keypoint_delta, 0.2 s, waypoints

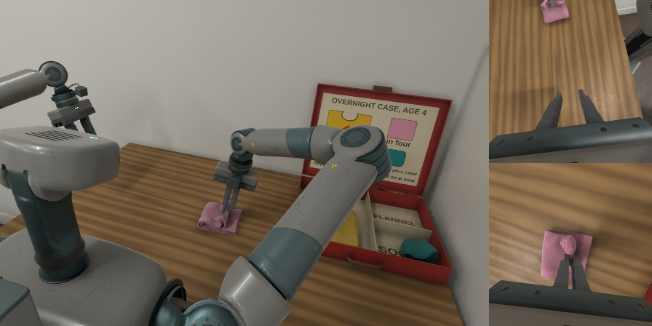R -19 616 798, -18 98 2, 97 18 -17, 8. L -456 480 886, 33 94 -10, -27 -1 -96, 42. Base. Camera 651, 3 48 88, 100 -6 0

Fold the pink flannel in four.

R484503502533507495525499497 L500500500 B500500500
